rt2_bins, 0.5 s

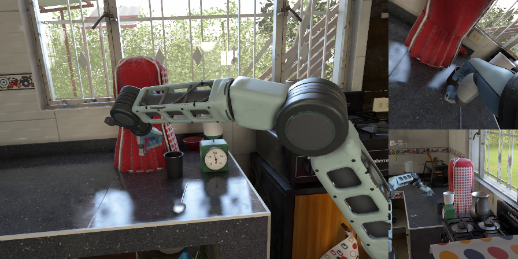R 856 -434 129, 9 -16 -98, -38 -92 12, 8, tips 15 25 90, 15 54 91, 5 36 62, -8 34 56, -18 33 50. Camera 755 333 390, -7 -97 -24, -100 8 -5

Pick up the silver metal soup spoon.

0 94 123 113 123 125 56 229 128 128 128 128 128 128 128 128 128 128 128 128 128 128 128
